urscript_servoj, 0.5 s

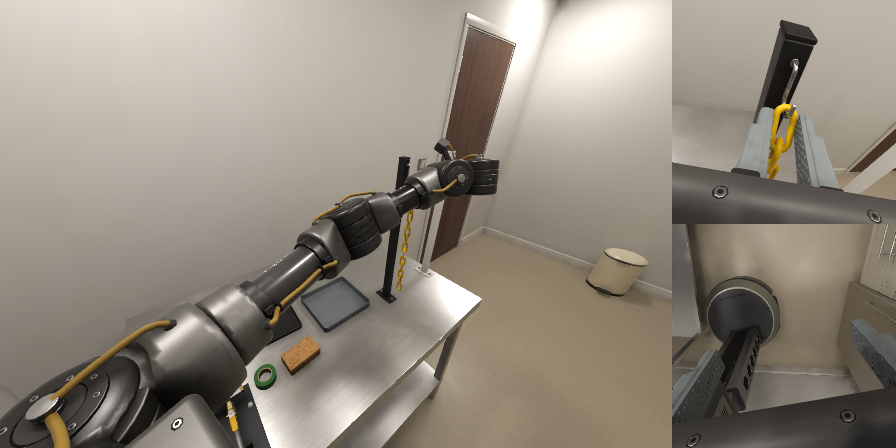R joints 3 143 29 118 -81 60 136, 321 -389 538, 0 0 -100, 0 -100 0, 110. L joints 93 5 -63 46 -23 -102 -81, 801 269 519, 52 81 -27, 85 -52 8, 20. Torso joints 780. Base. Head 37 27. Camera 123 55 706, 71 54 -45, 61 -80 0
servoj([0.0543, 2.4966, 0.4996, 2.0589, -1.4154, 1.0391, 2.3765]) # right
rq_move(0) # right
servoj([1.6250, 0.0919, -1.0968, 0.8042, -0.4007, -1.7764, -1.4210]) # left
rq_move(209) # left
set_torso([0.780])
set_base([0.000, 0.000, 0.0000])
set_head([0.6507, 0.4684])

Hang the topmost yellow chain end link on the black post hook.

servoj([1.6229, 0.0970, -1.1046, 0.8147, -0.4006, -1.7786, -1.4146]) # left
rq_move(140) # left
set_base([0.000, 0.000, -0.0005])
